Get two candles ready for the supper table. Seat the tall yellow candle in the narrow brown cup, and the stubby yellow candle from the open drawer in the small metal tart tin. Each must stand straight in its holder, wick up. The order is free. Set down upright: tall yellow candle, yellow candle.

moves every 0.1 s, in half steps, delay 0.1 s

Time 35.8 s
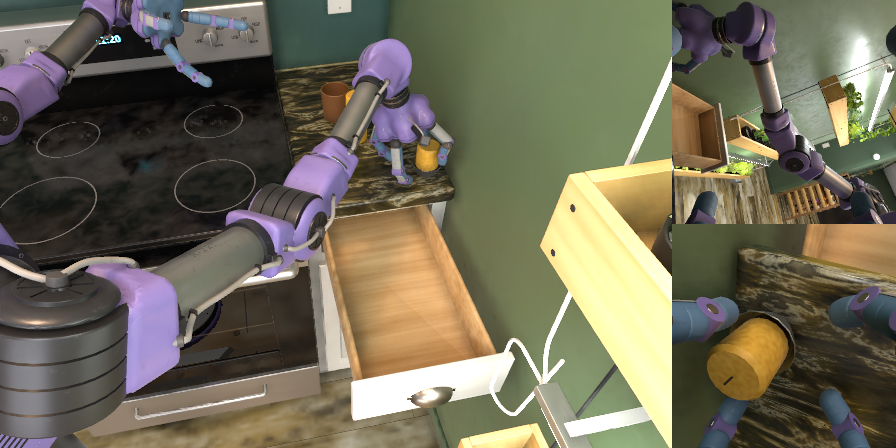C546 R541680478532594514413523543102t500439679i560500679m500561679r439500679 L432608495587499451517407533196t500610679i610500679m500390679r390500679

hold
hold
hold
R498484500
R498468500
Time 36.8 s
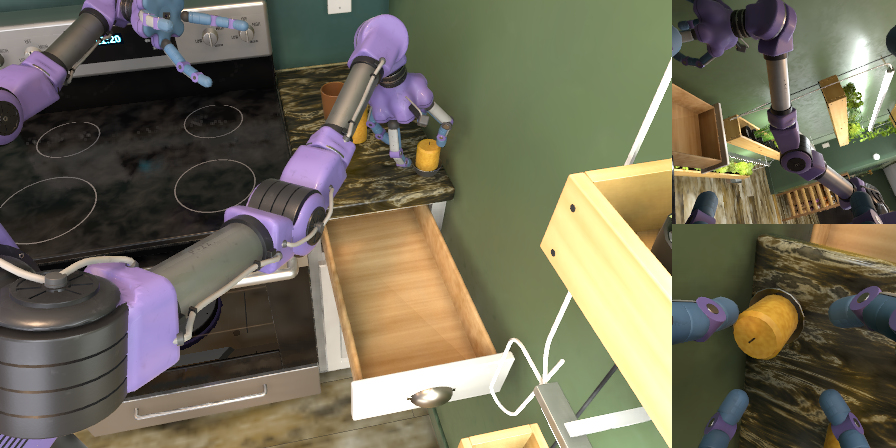C546 R538667479533593516412524541102t500439679i560500679m500561679r439500679 L432608495587499451517407533196t500610679i610500679m500390679r390500679

R426464534513480490500
R430466529512476486500
R439466524512474484500
R433476527512472484500
R422486535510472484500
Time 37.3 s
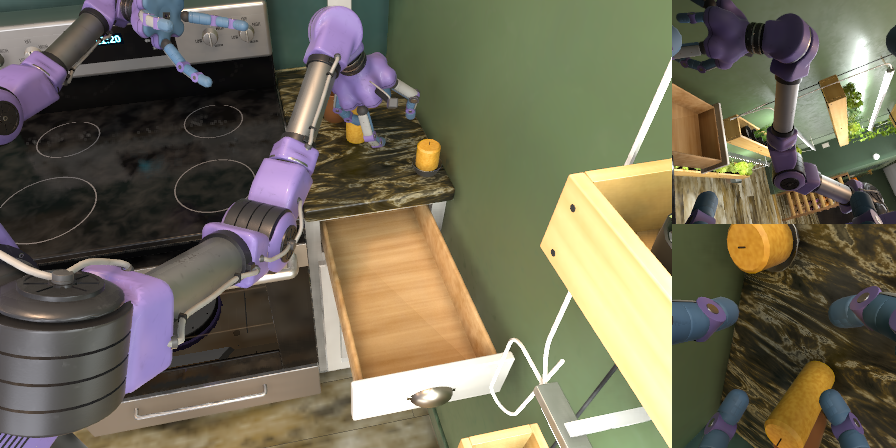C546 R521657487538586533408531526102t500439679i560500679m500561679r439500679 L432608495587499451517407533196t500610679i610500679m500390679r390500679

R418496545509472482500
R423500553511474480500
R444506553511478480500
R466510552511482482500
R484516539508488487500
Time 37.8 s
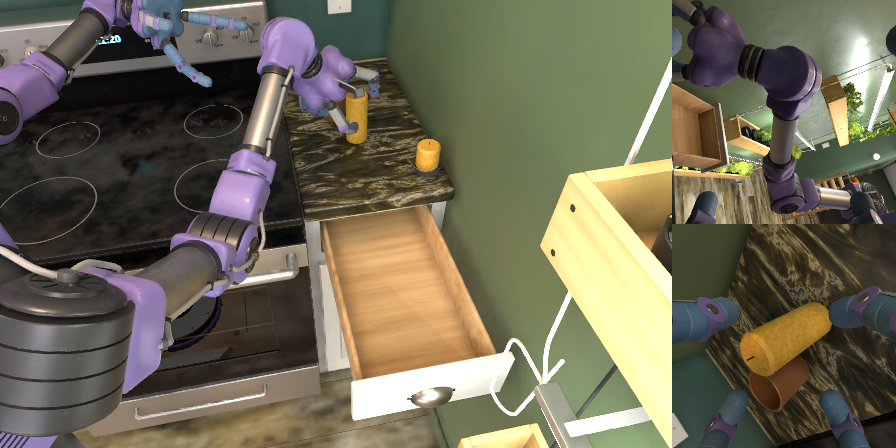C546 R503656501543576550411545508102t500439679i560500679m500561679r439500679 L432608495587499451517407532196t500610679i610500679m500390679r390500679

R494518525505492493500
R500512512
R503506504502500498500
hold
R500500498
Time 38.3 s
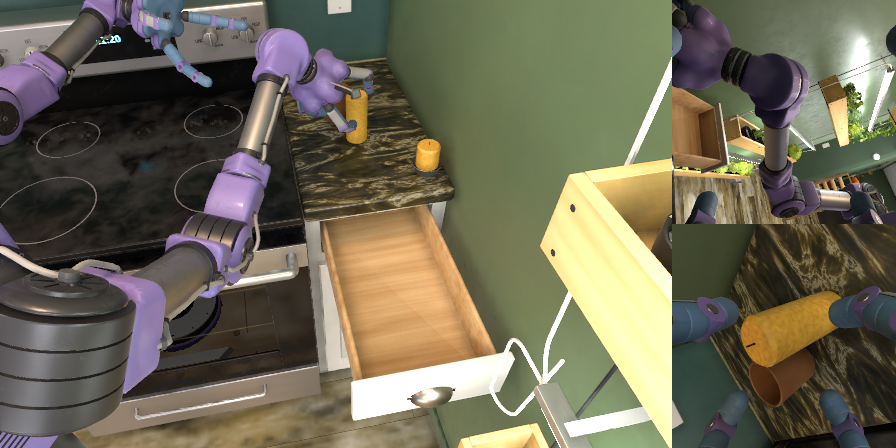C546 R501659506544572554413549505102t500439679i560500679m500561679r439500679 L432608495587499451517407533196t500610679i610500679m500390679r390500679

hold
R500502500
R503512504
R507524507
R509534509500500502500
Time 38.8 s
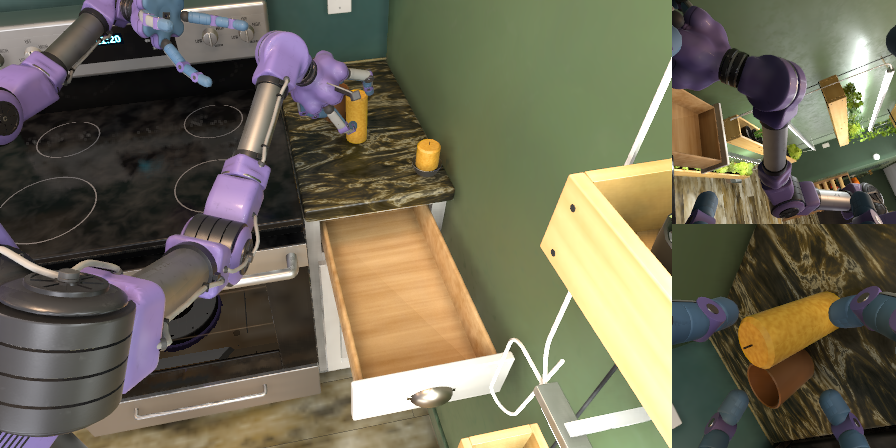C546 R501661506544572554413550505102t500439679i560500679m500561679r439500679 L432608495587499451517407532196t500610679i610500679m500390679r390500679

R509536509
R507534509
R505526507
R503514504
hold
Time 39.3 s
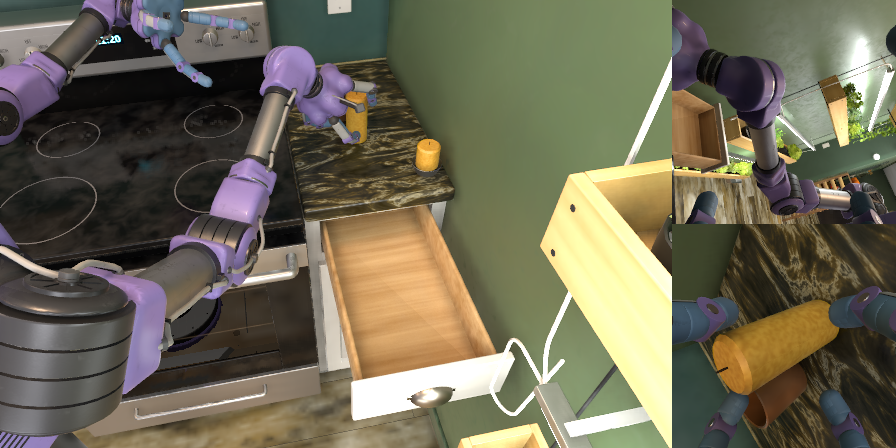C546 R504669508544572554413549505102t500439679i560500679m500561679r439500679 L432608495587499451517407533196t500610679i610500679m500390679r390500679

hold
R500500500
Rt500506500i494500500m500494500r506500500
Rt500512500i488500500m500488500r512500500
Rt500512500i488500500m500488500r512500500
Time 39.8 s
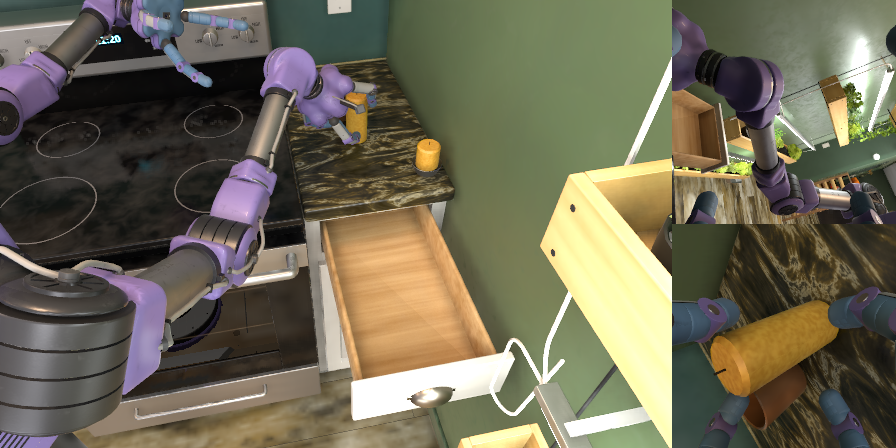C546 R504669508544572554413549505097t500442679i558500679m500558679r442500679 L432608495587499451517407533196t500610679i610500679m500390679r390500679

Rt500504500i498500500m500497500r503500500
Rt500504499i494500499m500494499r506500499
Rt500508497i488500496m500489496r513500496
Rt500513496i480500494m500481494r520500494
Ri485500495m500485495
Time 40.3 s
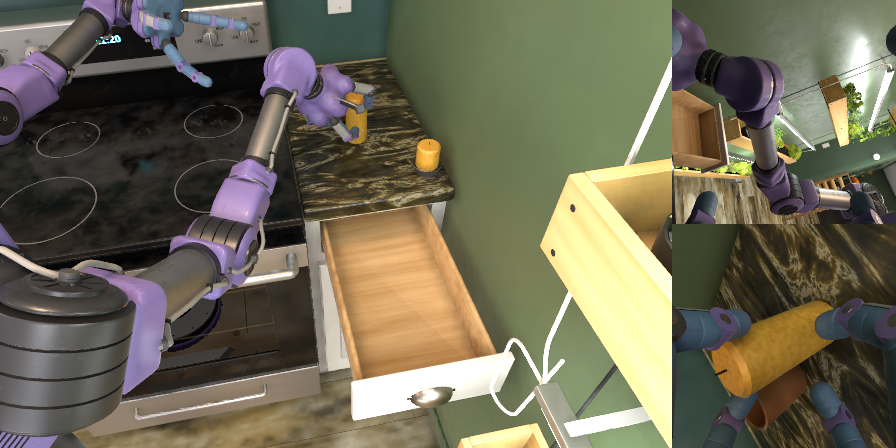C546 R504669508544572554413549505073t500452678i543500677m500544677r452502678 L432608495587499451517407533196t500610679i610500679m500390679r390500679

Rt500513497i489500497m500489497r517496495
Rr517493495
Rt500510497i498500500m500499501r515492496
R498494500t500508498i503500502m500504502r511491497
R498482498t500506498i508500503m500507503r507491499
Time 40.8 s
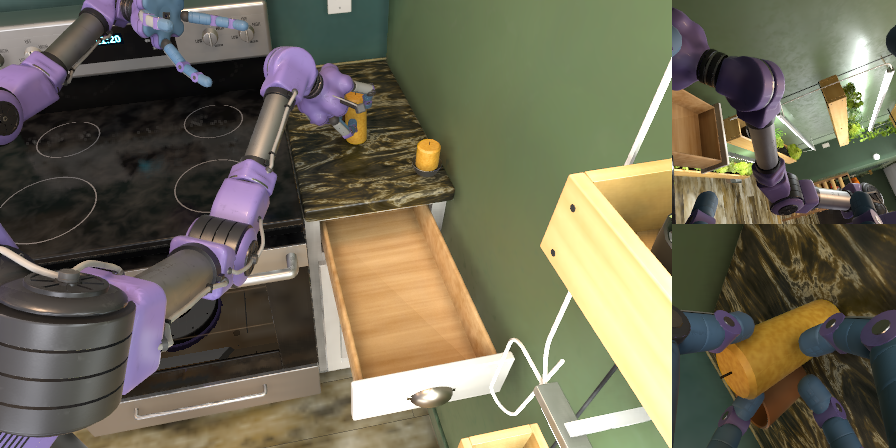C546 R504668508544571554413549506057t500454678i530500673m500531673r455505677 L432608495587499451517407532196t500610679i610500679m500390679r390500679

R493462493t500504499i509500503m500509503r504491499
R490448487t500503499i509500503m500509503r502492500
R490454487t500502499i507500502m500507502r502493499
R493468491i505500502m500505502r502494500
Ri502500500m500502500r504494499
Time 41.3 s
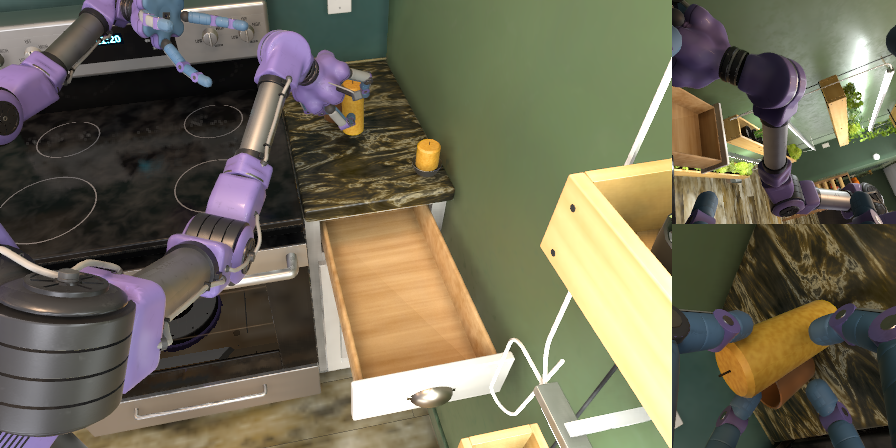C546 R502659506544572554413549505070t500453679i541500677m500542677r453503679 L432608495587499451517407533196t500610679i610500679m500390679r390500679

R500494498t500507498i497500499m500497499r508493498
Rt500508498i494500498m500494498r510493497
R500498500500500500500i494500498m500494498r511493496
R500496500r510493497
R500484502t500505498i501500500m500500501r509493497
